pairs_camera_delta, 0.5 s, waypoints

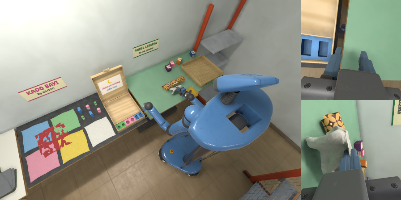R 312 -140 1712, -52 -50 69, -13 -75 -65, 3. L -49 80 1573, -15 11 98, 86 -48 18, 39. Base. Camera 2323, 5 -54 -84

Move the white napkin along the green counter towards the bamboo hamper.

R: position x=+8 y=+32 z=+22 rotation rx=+0.4 ry=-0.2 rz=+0.1 grip=-3 | L: position x=-1 y=+0 z=+1 rotation rx=+0.0 ry=+0.0 rz=-0.1 | base forward=+1 left=+0 turn_left=+0.0
